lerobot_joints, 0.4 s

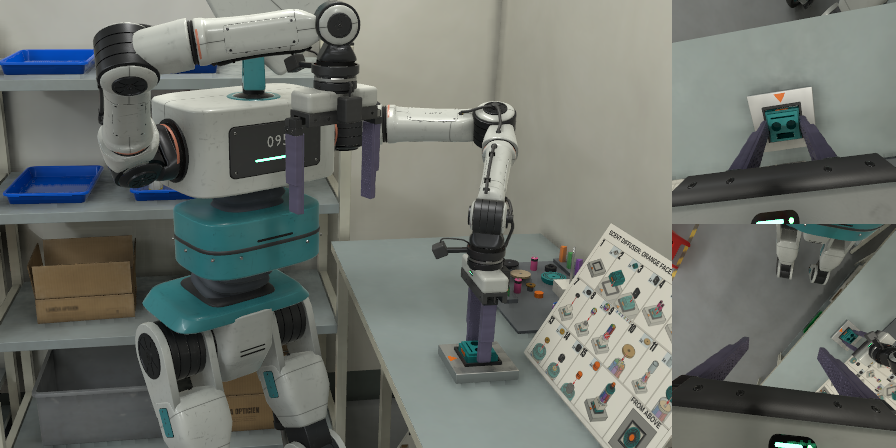R joints 133 22 -104 84 -51 98 -120, 431 -93 1166, 0 0 -100, 0 100 0, 128. L joints 95 46 -115 101 90 -69 113, 458 240 820, 0 0 -100, -86 50 0, 57. Torso joints 351. Base. Camera 1350 -830 1514, -74 60 -31, 62 78 1
{"right_j1.pos": 132.8, "right_j2.pos": 22.2, "right_j3.pos": -103.9, "right_j4.pos": 84.5, "right_j5.pos": -51.4, "right_j6.pos": 97.7, "right_j7.pos": -120.0, "right_grip.pos": 100, "left_j1.pos": 95.2, "left_j2.pos": 46.3, "left_j3.pos": -114.7, "left_j4.pos": 100.7, "left_j5.pos": 89.7, "left_j6.pos": -68.9, "left_j7.pos": 113.4, "left_grip.pos": 44, "t1.pos": 351.2, "forward.pos": 0.0, "left.pos": 0.0, "turn_left.pos": 0.0}

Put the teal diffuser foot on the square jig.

{"right_j1.pos": 132.8, "right_j2.pos": 22.2, "right_j3.pos": -103.9, "right_j4.pos": 84.4, "right_j5.pos": -51.4, "right_j6.pos": 97.7, "right_j7.pos": -120.1, "right_grip.pos": 100, "left_j1.pos": 94.9, "left_j2.pos": 46.2, "left_j3.pos": -114.7, "left_j4.pos": 100.4, "left_j5.pos": 89.7, "left_j6.pos": -68.7, "left_j7.pos": 113.2, "left_grip.pos": 56, "t1.pos": 351.1, "forward.pos": 0.0, "left.pos": 0.0, "turn_left.pos": 0.0}
